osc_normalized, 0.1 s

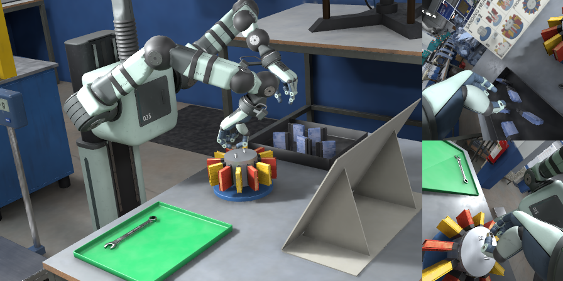R 450 -34 129, 1 1 -100, -89 -46 -1, 5, tips 15 26 90, 15 50 92, 5 37 62, -8 28 56. L 447 246 180, 0 1 -100, -100 4 0, 14, tips 13 -21 104, 13 -57 105, 5 -37 63, -8 -28 56. Base. Camera 1416 -1276 784, -60 71 -37, 79 61 -9

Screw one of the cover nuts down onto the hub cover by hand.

[0.010, -0.002, -0.023, 0.000, 0.000, 0.000, 0.88, 0.000, 0.000, 0.000, 0.000, 0.000, 0.000, 0.000, 0.000, 0.000, 0.000, 0.000, 0.000, 0.000, 0.000, 0.000, 0.000, 0.000, 0.000, 0.66, 0.000, 0.000, 0.000, 0.000, 0.000, 0.000, 0.000, 0.000, 0.000, 0.000, 0.000, 0.000, 0.000, 0.000, 0.000]
